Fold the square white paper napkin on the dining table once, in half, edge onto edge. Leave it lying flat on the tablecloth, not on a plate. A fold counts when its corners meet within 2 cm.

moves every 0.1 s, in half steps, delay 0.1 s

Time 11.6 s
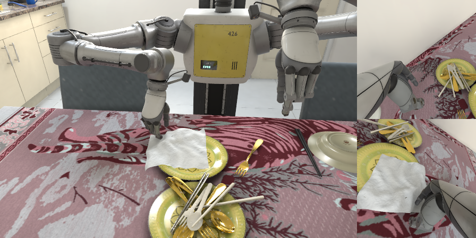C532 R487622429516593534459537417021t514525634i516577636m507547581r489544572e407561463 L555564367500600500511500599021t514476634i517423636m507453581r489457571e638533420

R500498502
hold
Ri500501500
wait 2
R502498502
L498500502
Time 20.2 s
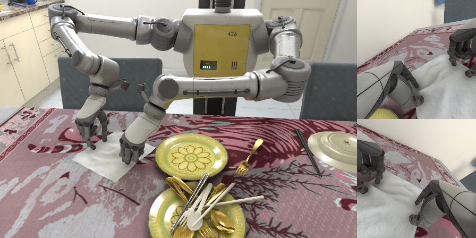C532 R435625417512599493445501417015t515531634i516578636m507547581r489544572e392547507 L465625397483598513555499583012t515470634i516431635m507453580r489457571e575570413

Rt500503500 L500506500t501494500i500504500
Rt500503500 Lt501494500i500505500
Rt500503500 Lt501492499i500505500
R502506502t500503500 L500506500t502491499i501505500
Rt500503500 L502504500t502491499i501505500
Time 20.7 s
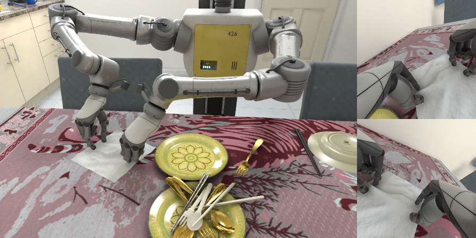C532 R435625417512599493445501417010t516536634i516578636m507547581r489544572e392547507 L465625397483598513555498583005t515468635i517439636m507453580r489457571e575570413

Rt500503500 L502504500t502492499i501505500
Rt500503500 Lt501493499i500505499
Rt500503500 L500506500t501493500i500505499
Rt500503500 Li501504499
Rt500503500 Lt501496499
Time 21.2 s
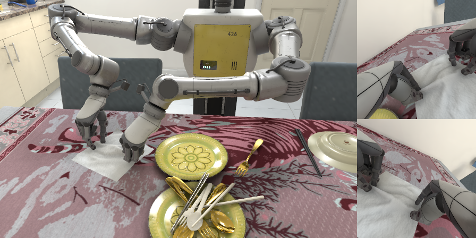C532 R435625417512599493445501417006t517540634i516578635m507547581r489544572e392547507 L465625397483598513555499583000t517461636i518445636m507453580r489457571e575570413

Rt500503500 L502506500t501492497i501505498m500500499
Rt500503500 Lt502487496i501509497m500500497r500499498
Rt500503500 L502504500t502483495i502512495m500500496r500500497
Rt500503500 Lt502483495r500500497
Rt500503500 Lt502483495m500500497r500500497
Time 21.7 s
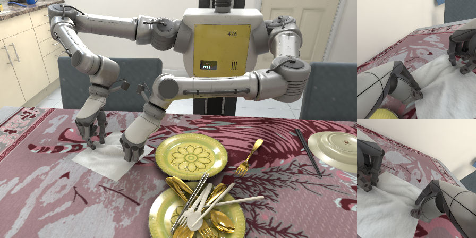C532 R435625417512599493445501417002t517544634i516578635m507547581r489544572e392547507 L465625397483598513555499583000t517460635i519445635m507453577r489457569e575570413

Rt500504500 Lt502484495m500500497r500500497
Rt501504500 Lt502484495m500500497r500500497
Rt500503499i501496500m500500499 Lt502484495m500500497r500499497
Rt500507497i501491499m500500497r500500498 Lt502484495m500500497r500499497
Rt501510496i502487498m500500496r500500497 L502506500t502484495m500500497r500499497
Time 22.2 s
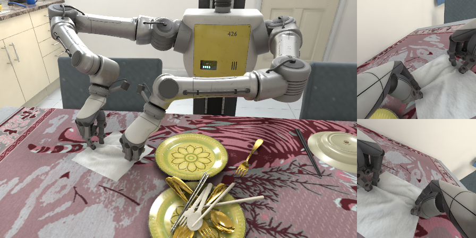C532 R435625417512599493444501417000t518549634i516577636m507547580r489544572e392547507 L465625397483598513555499583000t517459635i519444636m507453572r489456564e575570413

R503504504t501508496i502487497m500500496r500500497 Lt502484495m500500497
R503504504t500505498m500500497r500500497 L502504500t502485495m500499497r500499498
Rt500504499m500500497r500500497 Lt502485495
R502504502t499504499m500500497r500500497 Lt502485495m500499499r500498499
Rt500504499m500500497r500500497 Lt502485495
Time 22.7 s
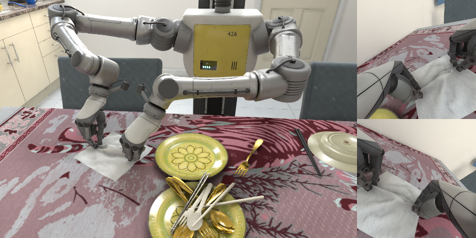C532 R435625417512599493445501417000t520555632i517570634m507547574r489544566e392547507 L465625397483598513555499583000t517459635i519444636m507452568r489454561e575570413

Rt500504499m500500497r500501497 Lt502485495
R502506502t500504499m500500497r500501497 Lt502485495
Rt500504498m500500497r500501497 Lt502485495
Rt500504498i501493499m500501498r500501498 Lt502485495
R502504502t500504498m500501498 L500506500t502485495
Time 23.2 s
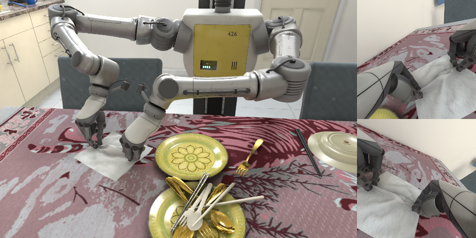C532 R435625417512599493445501417000t519555632i517570634m507547569r489545561e392547507 L465625397483598513555499583000t517459635i519444636m507452568r489453560e575570413

Rt500504498m500501499r500502499 Lt502485495
Rt500504498 Lt502484495
Rt500505498 Lt502484495
Rt500505498 Lt502485495
Rt500505498 Lt502485495
Rt500505498 Lt502484495
R500502502t500503499m500500501r500499501 L502502498t501486496i501512496m500500501r500501501
R496494501t498494501i500494500m500499505r500498504 L501496496t501494497i500503498m500501505r500502504
R494490499t497485502i500495501m500499506r500499506 L501492494t500502499i499494500m500501509r500501506
Rt497483502i500497501m500499505r500497508 L502492498498502500500t499504499i498489501m500499508r500502508
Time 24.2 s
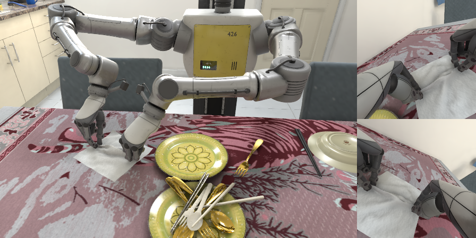C532 R434624417512599494445502417000t518548633i517566635m507547572r489545564e392547508 L464624396483598513555499583000t517461635i518446635m507453573r489455564e575570413

Rr500498507 Li498486500m500500507r500502507
Rm500500502 L502498502500500500500
Rm500500502 Li500496499
R502498502m500500502
Rm500500502 Li500501500
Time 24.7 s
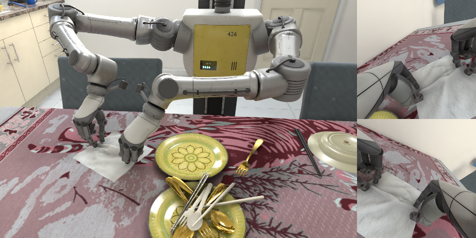C532 R434624417512599494445502417004t516536635i517565636m507547576r489543571e392546508 L464624396483598513556499583005t516464635i517434636m507453580r489457571e575569413

Rm500500502
Rm499500502
R500498500496500503500t500498500i500502500m499500502 Lt500502500i500498500
R500498500492500503500m500500502 L502498502498500500500
R502498500492500503500i499501500 L503498504496500503500
R502500500 L503500504
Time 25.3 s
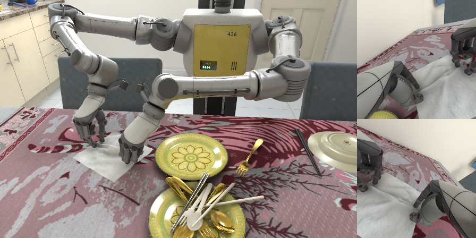C532 R434624417511599490445498417006t516534635i517567636m507547580r489543571e392546508 L464624396483598511556500583007t516466635i517433636m507453580r489457571e575569413

R502502500 L502502502
R502504502 L502502500
L500502502
R502502502 L502502502
L502502502
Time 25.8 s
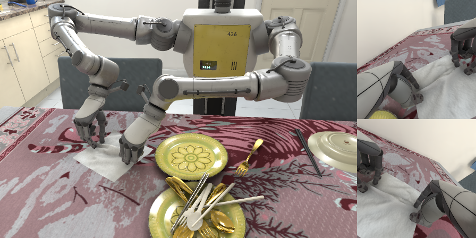C532 R434625416510599490445497417006t516535634i516567636m507547580r489543571e392547508 L464625396482598511556501583007t516466634i517433636m507453580r489457571e575570413

hold
Rt500499500
R500502502
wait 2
R502504502
L500504502
hold
Rt500498501
Lt500501500
R500502500
Rt499497501
hold
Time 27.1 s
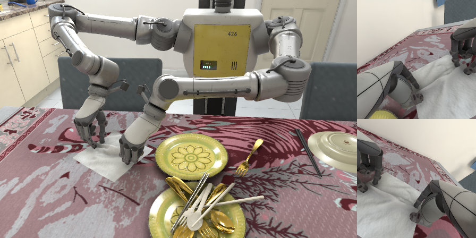C532 R434625416511599490445497417006t516535634i516567636m507547580r489543571e392547508 L464625396482598511556500583007t516466634i517433636m507453580r489457571e575570413

hold
R502504502t501503500i501495500 L502502502t500498500i500504500
Rt501506500i501494500 Lt500496500i500505500
Ri501494500 Li500505500
Rt501507500i500494500 L500504500t501495500i501506500
R500504500t501503499i501494499 Lt501495500i501505500
